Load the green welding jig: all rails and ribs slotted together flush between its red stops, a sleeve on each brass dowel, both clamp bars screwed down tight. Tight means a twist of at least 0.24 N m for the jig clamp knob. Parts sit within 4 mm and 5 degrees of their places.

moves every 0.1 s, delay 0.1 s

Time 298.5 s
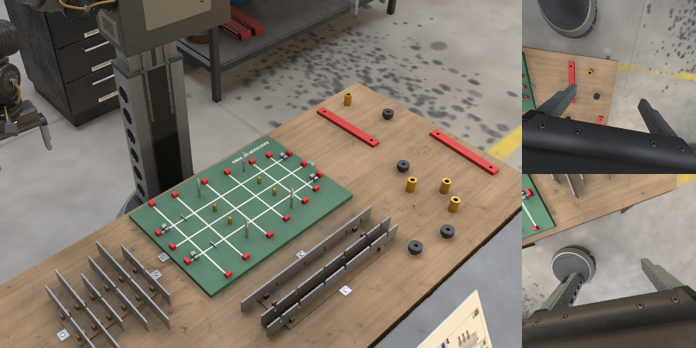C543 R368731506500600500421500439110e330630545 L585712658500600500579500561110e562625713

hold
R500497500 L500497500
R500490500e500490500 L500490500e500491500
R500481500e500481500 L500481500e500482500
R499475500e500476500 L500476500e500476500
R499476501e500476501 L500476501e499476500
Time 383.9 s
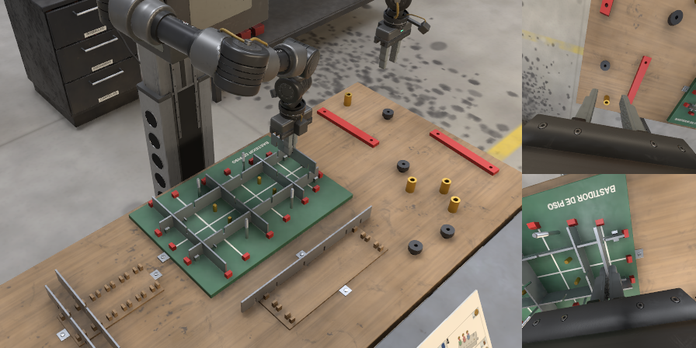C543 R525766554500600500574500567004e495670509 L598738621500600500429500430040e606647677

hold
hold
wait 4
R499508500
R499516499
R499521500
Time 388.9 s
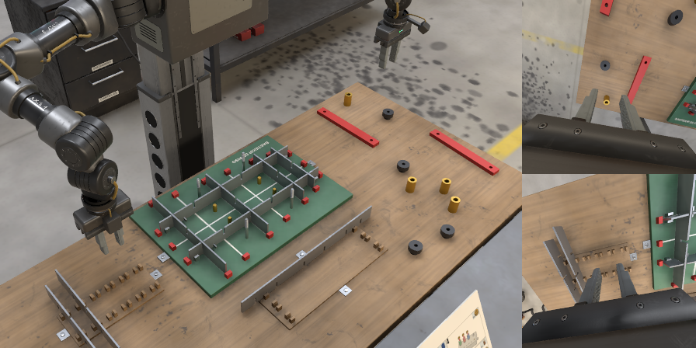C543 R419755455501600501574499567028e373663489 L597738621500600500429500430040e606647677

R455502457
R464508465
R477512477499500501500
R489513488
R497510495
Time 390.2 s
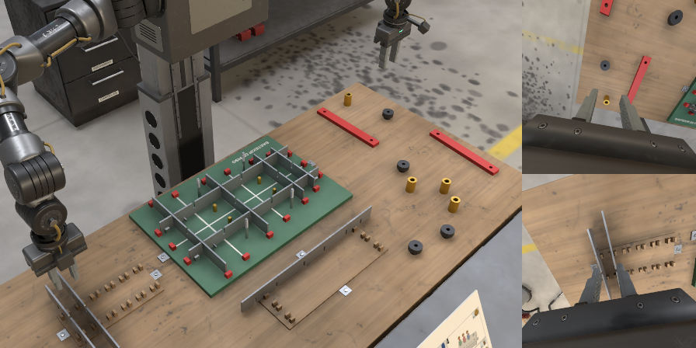C543 R403760440500600500575500567028e375665488 L598738621500600500429500430040e606647677

hold
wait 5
R505510498
R510521495
R514531493
R514535493
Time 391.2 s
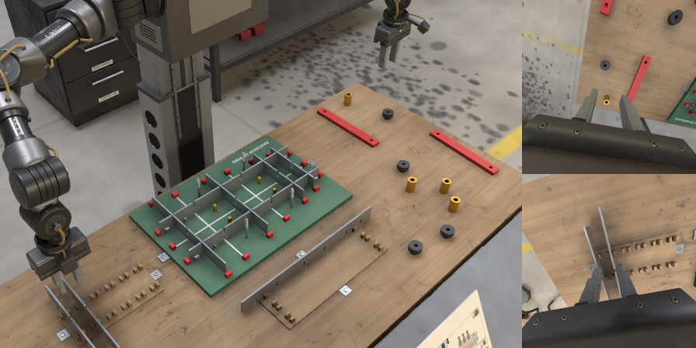C543 R406765439500600500574500567028e380668485 L597738621500600500429500430040e606647677

R510533496
R504528498
R500521500500500500500
R499515500
R500508500
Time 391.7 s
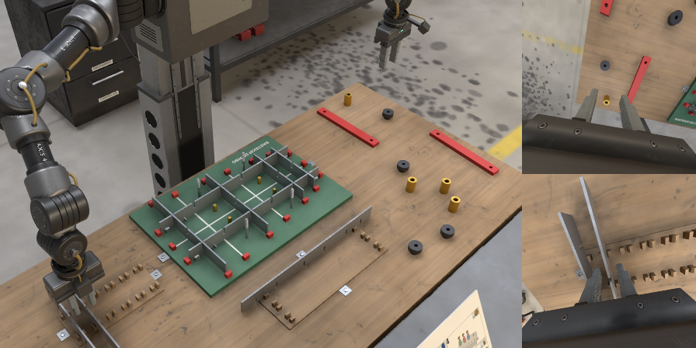C543 R409780437500600501574500567028e388674482 L597738621500600500429500430040e606647677

hold
hold
R500499501500500500472
hold
R499500500
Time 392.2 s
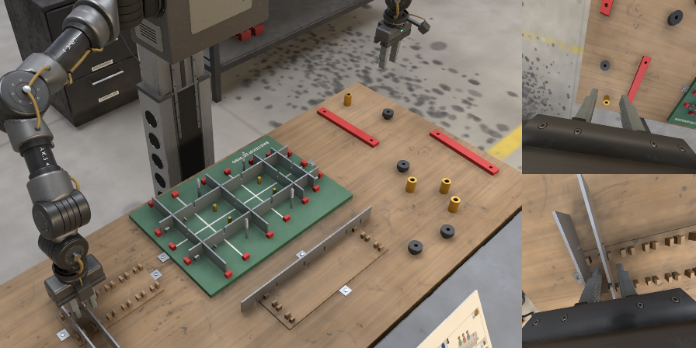C543 R409781437500600500574500567019e388674482 L598738621500600500429500430040e606647677

hold
hold
hold
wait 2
R500490500
R500477500
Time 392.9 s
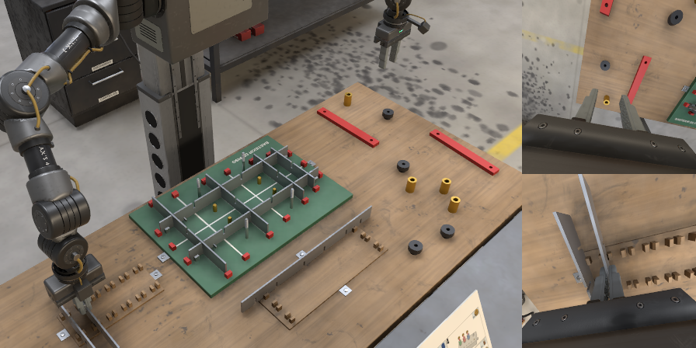C543 R409781437500600500574500567004e387673482 L598738621500600500429500430040e606647677

R501458500
R503444503
R514445515
R526459529
R538478540
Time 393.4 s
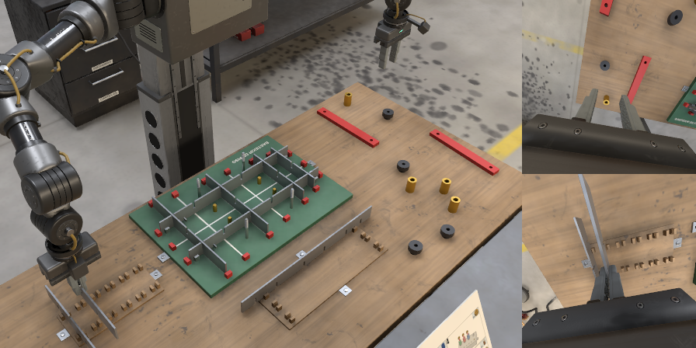C543 R412760441500600500575500567004e379665486 L597738621500600500429500430040e606647677

R544491545500499500500e500495500
R545498548e508496496 Le500499501
R546499549e514496493
R546499550e520497490
R546498550e527496488
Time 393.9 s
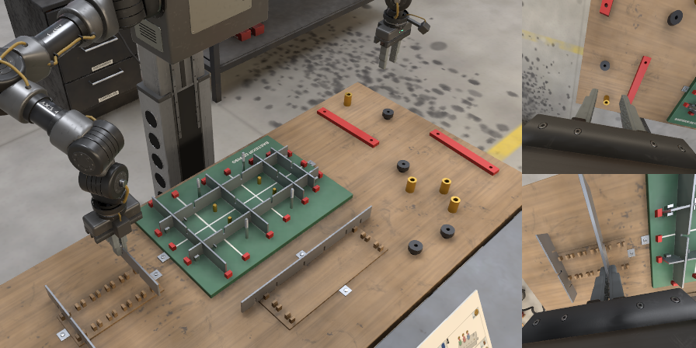C543 R433756463500600499574501567004e383663484 L598738621500600500429500430040e606647677

R546499550
R546499550
R546499549
R546499549
R543502546e558499490
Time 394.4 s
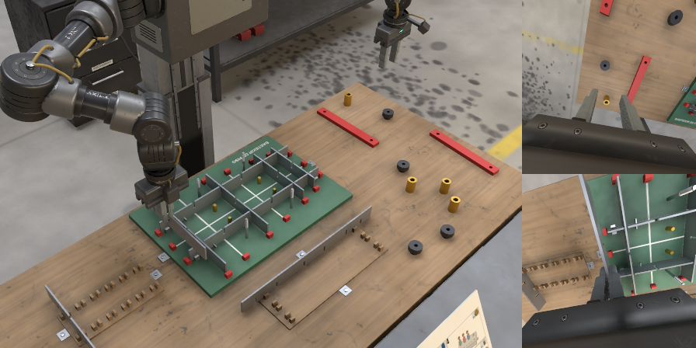C543 R456756487500600499574501567004e405663477 L598738621500600500429500430040e606647677

R539506543
R528514532
R517521520
R507520508
R501514502
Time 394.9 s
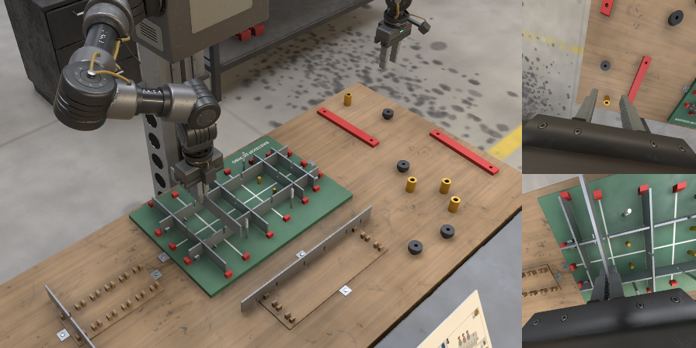C543 R471763504500600500574500567004e425668475 L598738621500600500429500430040e606647677

R499506500
hold
hold
hold
hold
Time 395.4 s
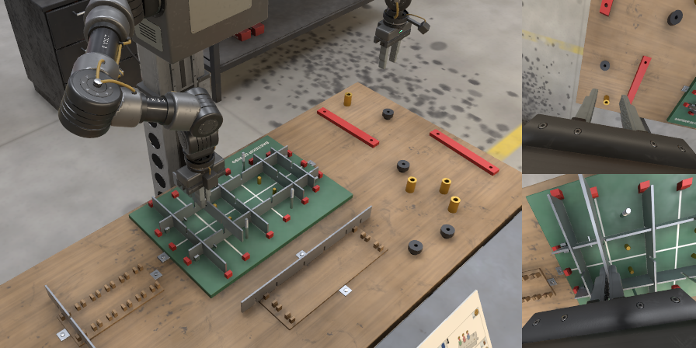C543 R471766504500600500574500567004e425669475 L598738621500600500429500430040e606646677

hold
hold
R500499500
R500503500
R501511500
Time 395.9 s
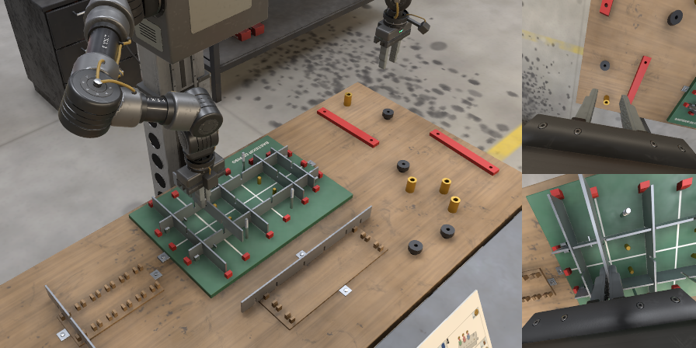C543 R471766504500600500574500567004e425669475 L598738621500600500429500430040e606646677

R500518500
R500520500
R500518500
R500516500
R500514501
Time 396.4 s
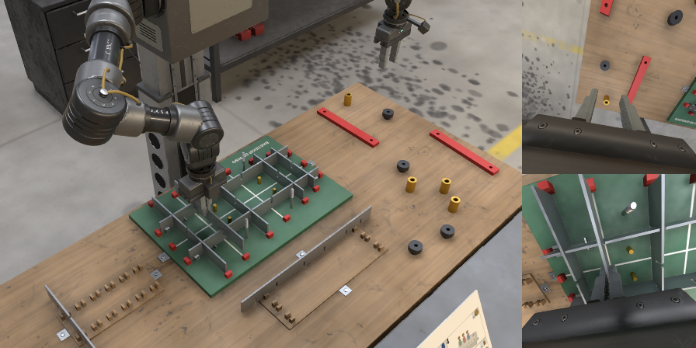C543 R471775504500600500574500567004e426676476 L598738621500600500429500430040e606646677

R500512500
R500508500
hold
hold
R500501500500500500516
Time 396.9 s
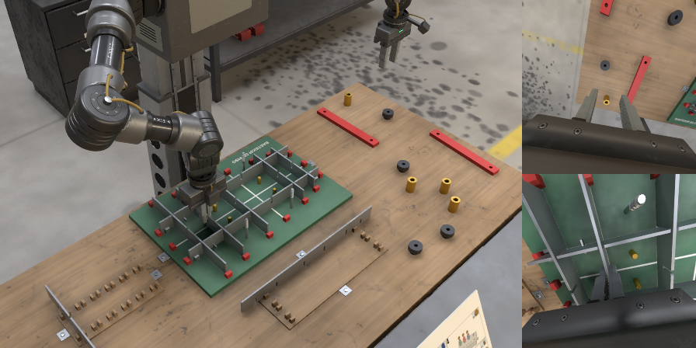C543 R471779504500600500574500567004e426678476 L597738621500600500429500430040e606646677

hold
hold
hold
R500498500
R500489501e500490498
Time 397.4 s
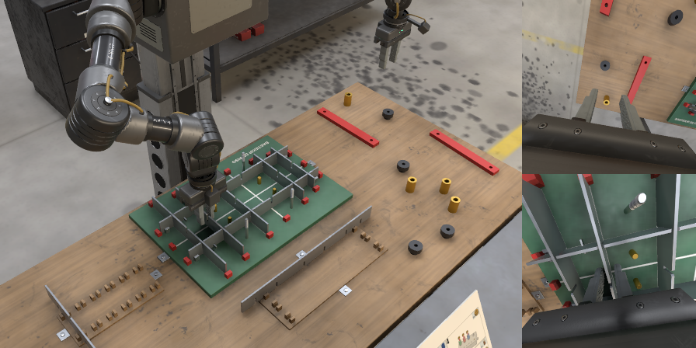C543 R471779504500600500574500567020e426678476 L598738621500600500429500430040e606647677

R500475500e497482497
R499456499e493468496
R494445495500500500508e486461497
R480452482
R464470467
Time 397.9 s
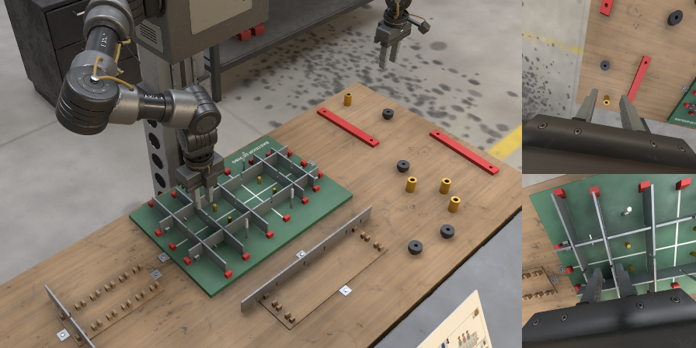C543 R468759501500600500574500567028e420664475 L598738621499600500429500430040e606647677

R452486456
R449495453
R449499453
R451499454
R450499454e455500518
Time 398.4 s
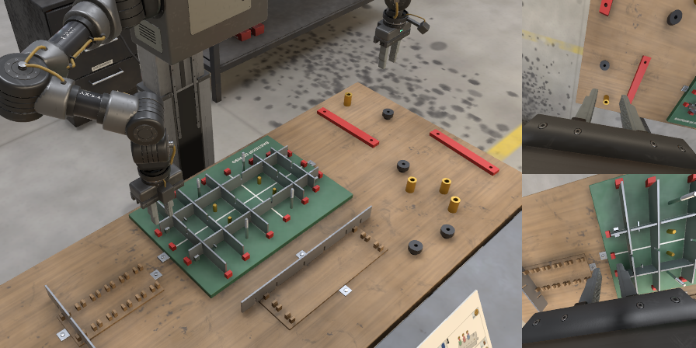C543 R444756478500600501574499567028e388664482 L597738621500600500429500430040e606647677

R450498454
R449499452499501500500
R450499453
R450499453
R451499453
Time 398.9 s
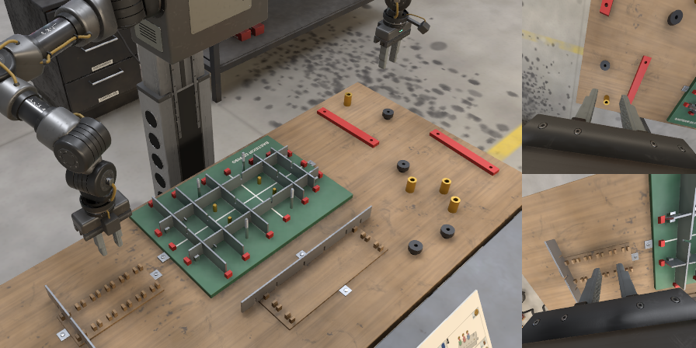C543 R418755455501600501575499567028e373665489 L597738621500600500429500430040e606647677

R453499455
R456500458
R463505464
R473510473
R485513484
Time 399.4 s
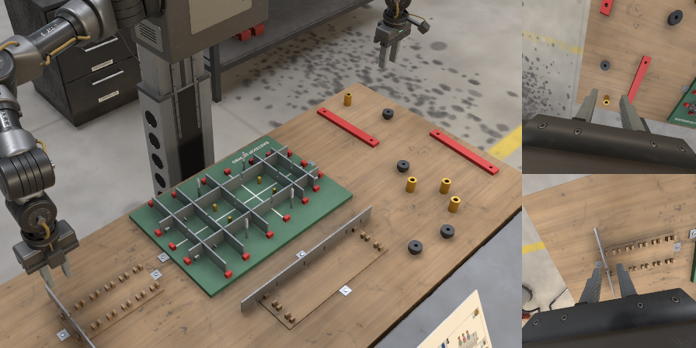C543 R398757436501600501575499566028e375666488 L597738621500600500429500430040e606647677

R494512492e508500496
R499507498
hold
hold
hold
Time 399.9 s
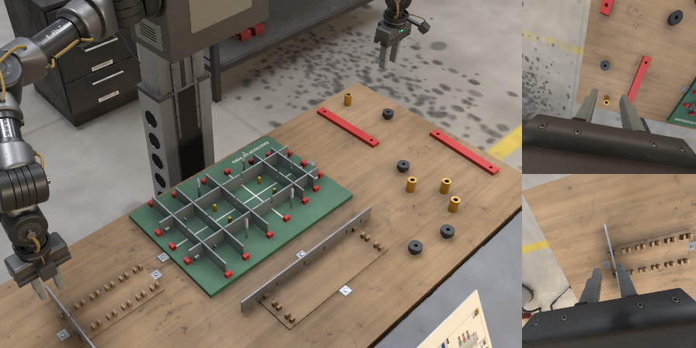C543 R396760434500600500575500567028e377666487 L598738621500600500429500430040e606646677

hold
R505510498
R510521495
R515532493
R515535492
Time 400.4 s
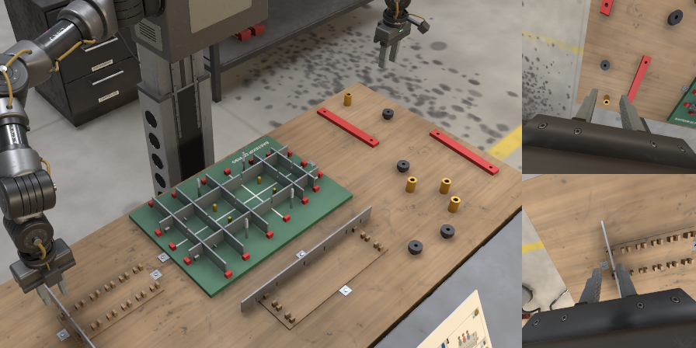C543 R400767432500600500575500567028e383669484 L597738621500600500429500430040e606646677

R510534495
R504529498
R500521500
R500514500
R500508500
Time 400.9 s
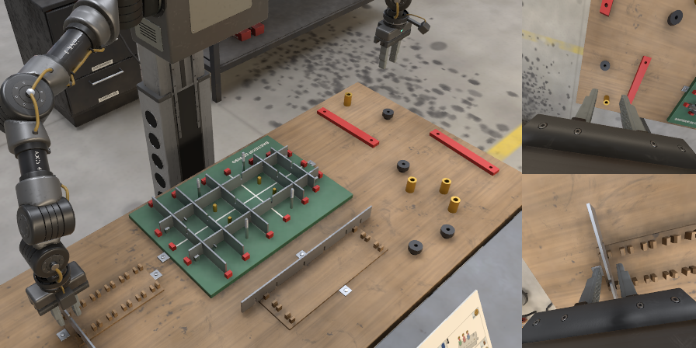C543 R402780431500600500575500567028e390676482 L597738621500600500429500430040e606646677

hold
hold
R500499500500500500472
hold
hold
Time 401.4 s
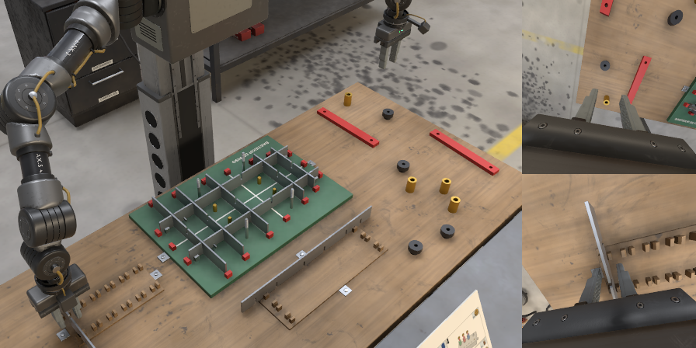C543 R402781431500600500575500567027e390676482 L598738621500600500429500430040e606646677

hold
hold
hold
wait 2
R500488501
R500475501
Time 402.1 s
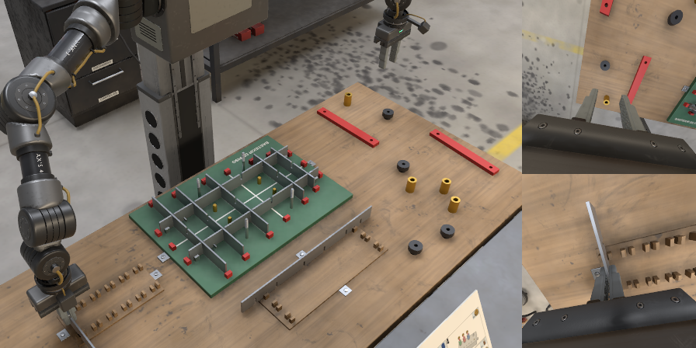C543 R402781431500600500575500567004e390676482 L598738621500600500429500430040e606646677

R501454500
R504442504
R517446517
R531463533
R542482543
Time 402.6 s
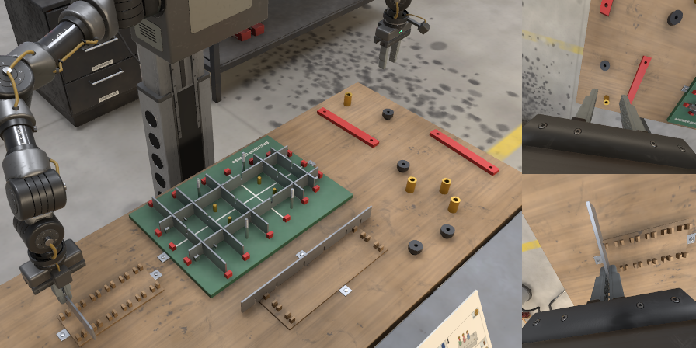C543 R406759435500600499575500566004e379665485 L597738621500600500429500430040e606646677

R548493547e496494502 Le499500500
R549499549
R550499550
R549499551501499500500
R550499552
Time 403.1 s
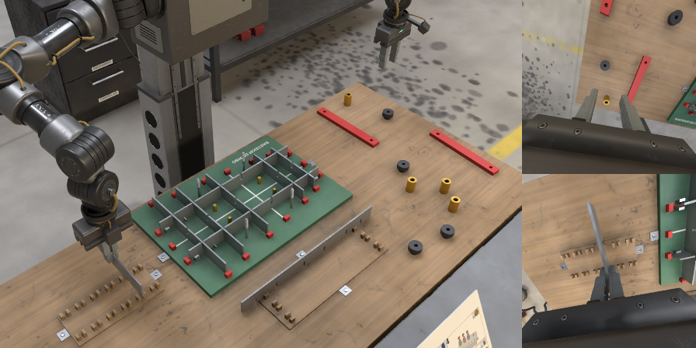C543 R429756458500600499575501567004e382664484 L598738621500600500429500430040e606646677

R550499551e532495486
R550500551 Le500502499
R550500550
R549500550e553498486
R550498550
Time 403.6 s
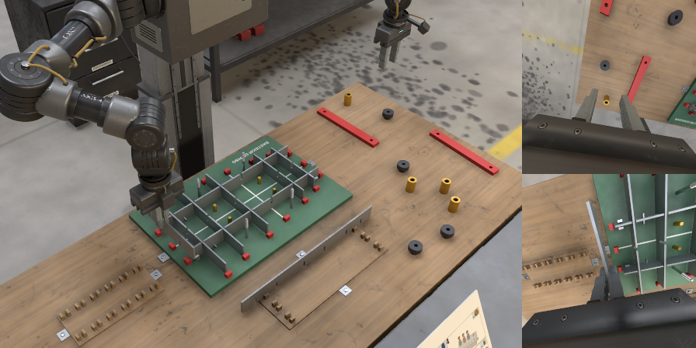C543 R454756483500600500574501567004e402663477 L598738621500600500429500430040e606647677

R549499551
R549500551
R548499549e573501502 Le500500501
R549499549e574499507
R549499550e578495515
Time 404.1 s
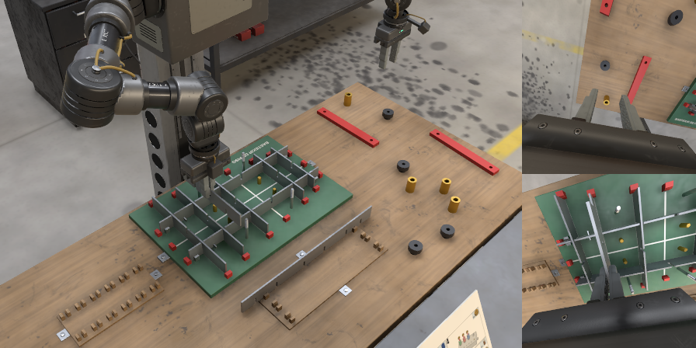C543 R478756508500600500574500567004e438663476 L598738621500600500429500430040e606647677

R547501548e576491521
R543503543e567494524
R532513533
R520522521
R508521509
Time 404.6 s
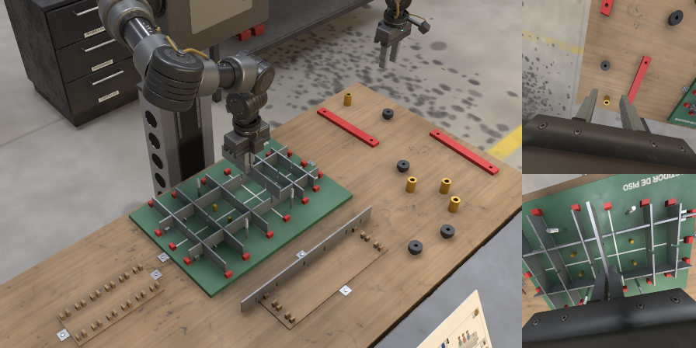C543 R499760529499600500574501567004e467665486 L598738621500600500429500430040e606647677

R502516503
R499508500
hold
hold
hold
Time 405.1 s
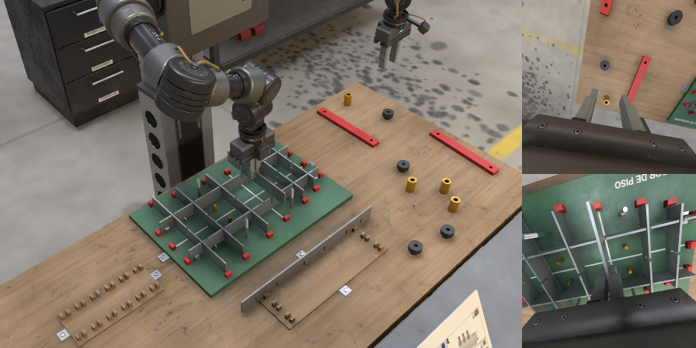C543 R500766530500600500574500567004e468669487 L598738621500600500429500430040e606647677

hold
hold
hold
hold
hold
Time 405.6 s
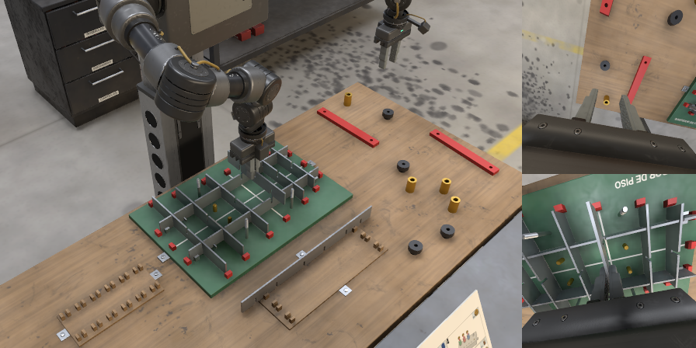C543 R500766530500600500574500567004e468669487 L598738621500600500429500430040e606647677

hold
R499499500
hold
hold
hold
R500507501
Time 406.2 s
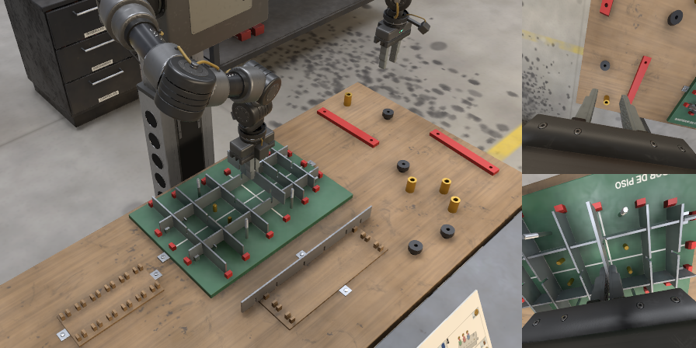C543 R500766530500600500574500567004e468669487 L598738621500600500429500430040e606647677

R500515502
R500520502
R500519501
R500517500
R500515501
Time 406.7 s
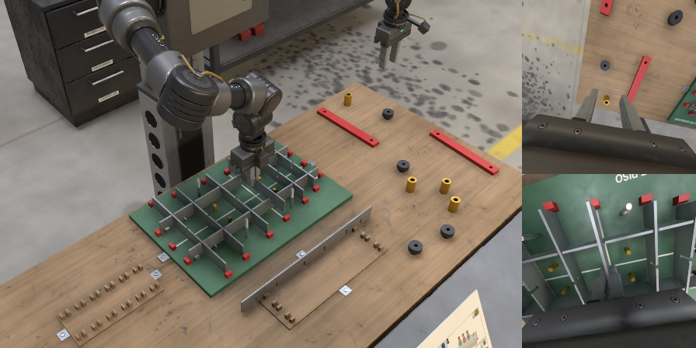C543 R500775531500600500574500567004e469676488 L598738621500600500429500430040e606647677

R500512500
R499510501
R500505500
hold
hold
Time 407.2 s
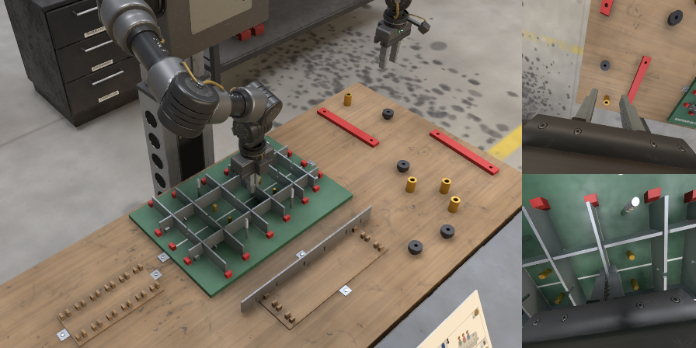C543 R500779531500600500574500567004e469680489 L598738621500600500429500430040e606647677

R500500500500500500516
hold
hold
hold
R499494500
R499482500
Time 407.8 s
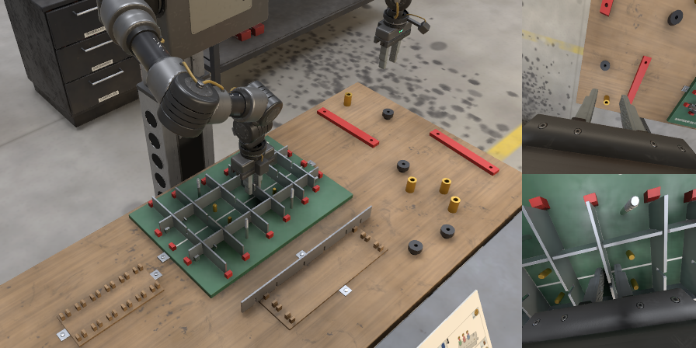C543 R500779531500600500574500567020e469679488 L598738621500600500429500430040e606647677

R501464499500499500500e501470497
R503446496500498500500e500453496
R511445483500493500503
R523460464500484500500
R532479448500477501500
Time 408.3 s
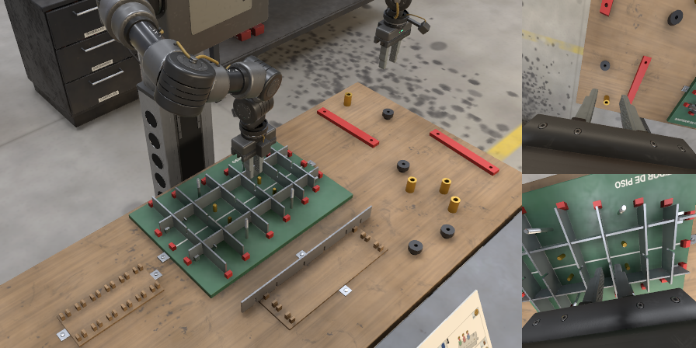C543 R503759527500600500569500572022e466661486 L598738621500600500429500430040e606647677

R538489439500473500500
R538494438500473500500e504489503
R539495439500473500500e515490509
R539495440499473500500
R538495441499473499500
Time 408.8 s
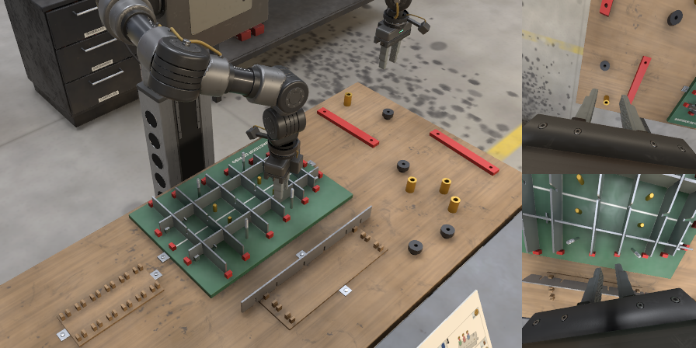C543 R522754497499600501531499595023e470656489 L598738621500600500429500430040e606647677

R534499447499476499500
R528505456499480500500
R519511470499486500500
R510513485e514518509
R503511495499498499500e503513502
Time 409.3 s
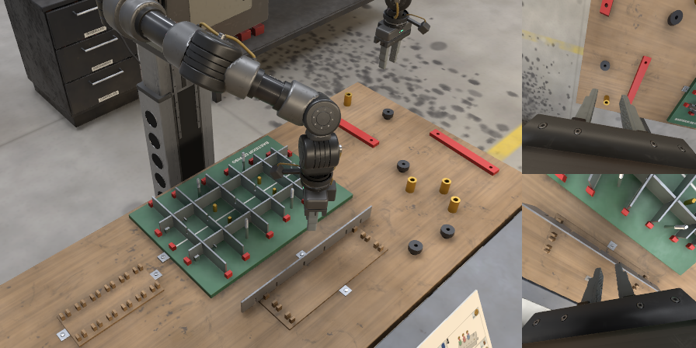C543 R535755476499600500497499600023e483661497 L598738621500600500429500430040e606647677

Re499507500
hold
R500500500500500500500
hold
hold
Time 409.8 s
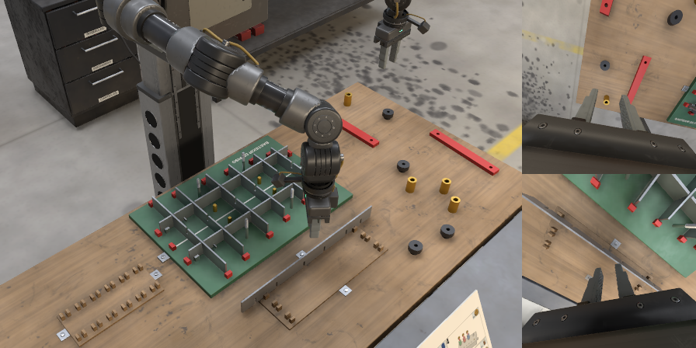C543 R536757475500600500496500600023e483663497 L597738621500600500429500430040e606647677

hold
hold
R499504500500494500500
R500509500500487500500
R500517501500478500500e502513502
